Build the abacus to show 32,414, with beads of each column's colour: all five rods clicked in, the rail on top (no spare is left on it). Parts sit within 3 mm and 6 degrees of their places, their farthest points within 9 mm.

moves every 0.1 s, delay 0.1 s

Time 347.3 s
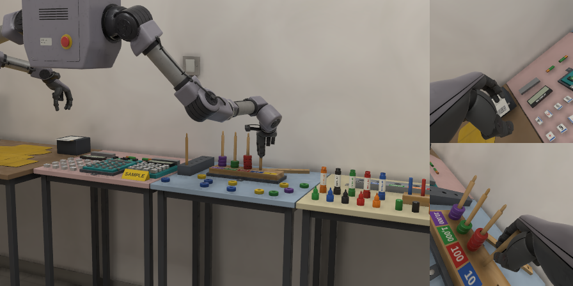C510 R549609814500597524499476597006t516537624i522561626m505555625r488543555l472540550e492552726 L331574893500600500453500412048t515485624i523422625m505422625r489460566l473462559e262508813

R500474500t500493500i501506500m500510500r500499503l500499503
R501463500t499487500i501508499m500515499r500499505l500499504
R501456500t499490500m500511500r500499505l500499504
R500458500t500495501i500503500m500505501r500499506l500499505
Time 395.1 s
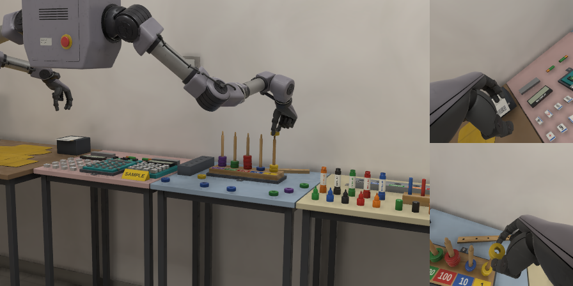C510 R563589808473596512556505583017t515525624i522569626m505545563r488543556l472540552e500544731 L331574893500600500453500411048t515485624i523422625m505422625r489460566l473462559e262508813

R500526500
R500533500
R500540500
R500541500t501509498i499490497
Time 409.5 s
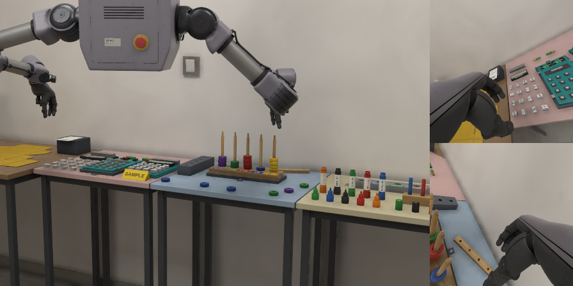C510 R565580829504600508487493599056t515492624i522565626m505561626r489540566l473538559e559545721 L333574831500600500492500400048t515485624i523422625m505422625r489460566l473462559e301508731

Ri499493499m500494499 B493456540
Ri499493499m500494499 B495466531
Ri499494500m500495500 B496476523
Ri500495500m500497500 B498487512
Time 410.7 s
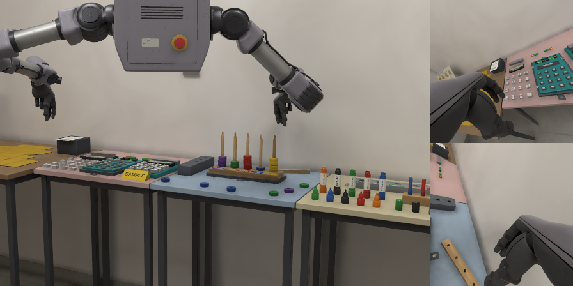C510 R570580842503600509473492596037t515498624i521551625m505550625r489540566l473538559e579544734 L339574810500600500506500400048t515485624i523422625m505422625r489460566l473462559e322508707

hold
Rt500505500
Rt500507500
Rt500510500
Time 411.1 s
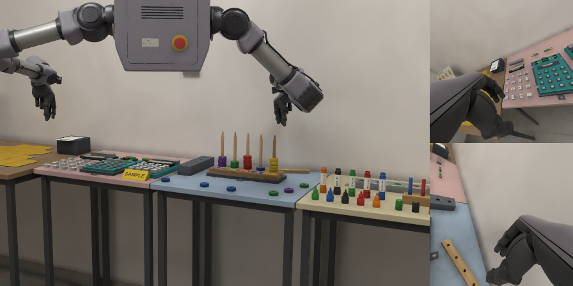C510 R570580842503600509473493596030t515506624i521550625m505551625r489540567l473538559e579544734 L339574810500600500506500400048t515485624i523422625m505422625r489460566l473462559e322508707

Rt500511500
Rt500511500
Rt500511500
Rt500510500
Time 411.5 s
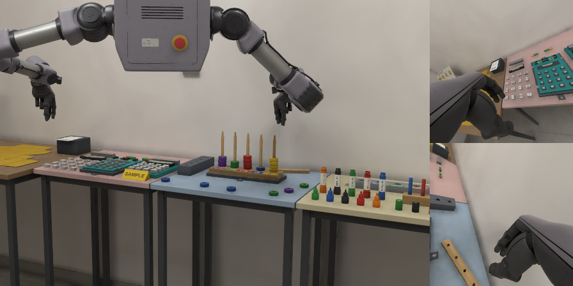C510 R570580842503600509473493596018t515517624i521550625m505551625r489540567l473538559e579544734 L339574810500600500506500400048t515485624i523422625m505422625r489460566l473462559e322508707

Rt500509500
Rt500508500
Rt500508500
Rt500507500
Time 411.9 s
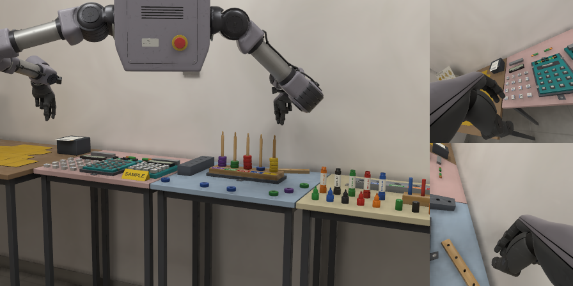C510 R570580842503600509473493596006t515529624i521550625m505551625r489540567l473538559e579544734 L339574810500600500506500400048t515485624i523422625m505422625r489460566l473462559e322508707

Rt500507500i500502500m500502500
R500504500t500502500i501510500m500510500
R501510500500502500500t500496500i502516501m500513500
R502521500499504501500t500491500i501515500m500514500
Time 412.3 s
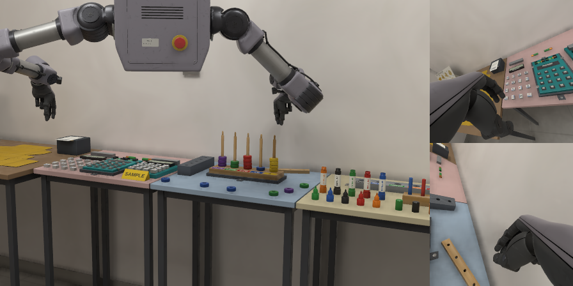C510 R570582842503600508473493596010t515534624i521559626m505559625r489540567l473538559e578546734 L339574810500600500506500400048t515485624i523422625m505422625r489460566l473462559e322508707

R502533500499505501500t500489500i501512500m500512500
R503543500499507501500t500489500i501510500m500511501
R504549499499508501500t500491500i501508500m500509500
R504551499499508501500
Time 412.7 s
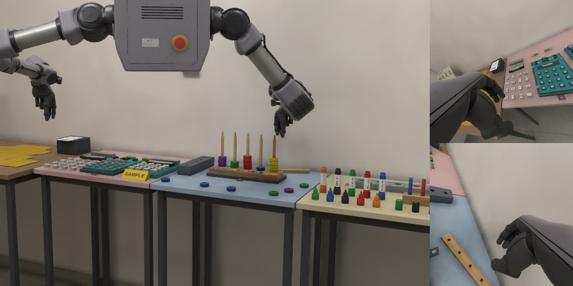C510 R572598842501600506483494598037t515521625i523573626m505573625r489540567l473538559e569554734 L339574810500600500506500400048t515485624i523422625m505422625r489460566l473462559e322508707

R504552500499508501500
R503548500499508501500m500501500
R503547500499508501500
R503537500500506500500
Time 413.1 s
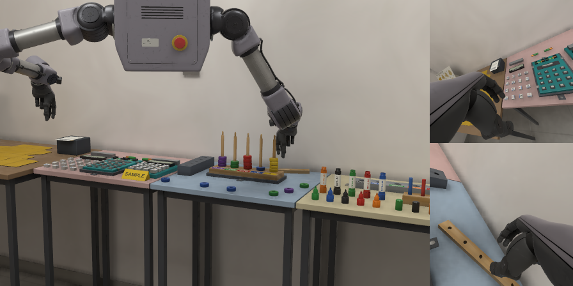C510 R573619841500600504494496600042t515518625i523575626m505575625r489540567l473538559e559560737 L339574810500600500506500400048t515485624i523422625m505422625r489460566l473462559e322508707

R502524500500504500500
R502512500
R501505500
hold
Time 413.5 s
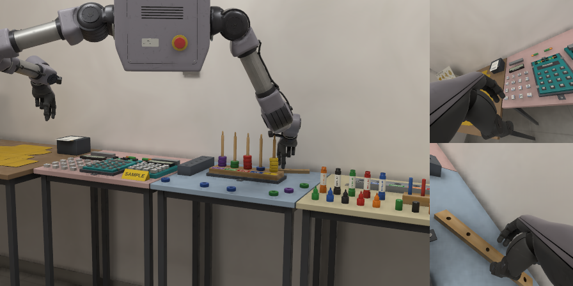C510 R574626841500600504498496600042t515518625i523575626m505575625r489540567l473538559e556562738 L339574810500600500506500400048t515485624i523422625m505422625r489460566l473462559e322508707

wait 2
R500500500t500501500i500499500
R500505500t500502500
R500510499500501500500t500507499i500497499m500498499r500500499
R500512500t500502500i500498500m500499500
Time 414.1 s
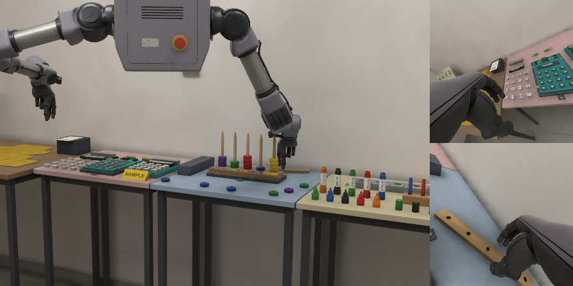C510 R574627841500600504498496600040t515519625i523574625m505575625r489540567l473538559e555562739 L339574810500600500506500400048t515485624i523422625m505422625r489460566l473462559e322508707

R500511500t500504500i500495500m500496500
R500507500t500503500
Rt500504500i500495500m500496500
Rt500504500i500495500m500496500
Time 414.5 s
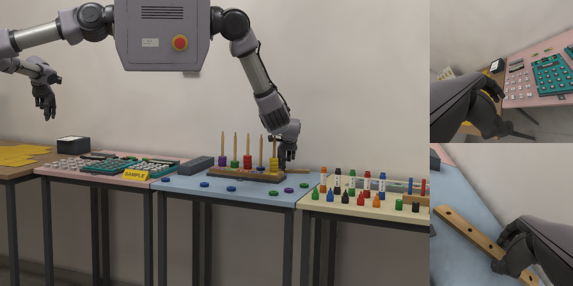C510 R574630842500600505498495600032t515524624i523570625m505572625r489540566l473538559e554562740 L340574810500600500506500400048t515485624i523422625m505422625r489460566l473462559e322508707

Rt500504500i500495500m500496500
R499503497499500500500t500504500i500495500m500496500
Rt500499500i500499500m500496500
Rm500496501
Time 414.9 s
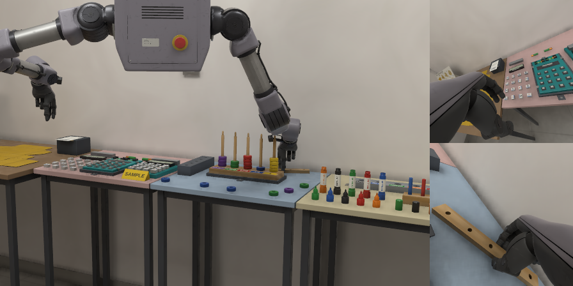C510 R574630842500600505498495600024t515527625i522566626m505567625r489540566l473538559e553562740 L340574810500600500506500400048t515485624i523422625m505422625r489460566l473462559e322509707

Rm500496501
Rm500495500
Rt500504499i500498499m500498499
Rt501514497i499493498m500495497r500500499l500500499
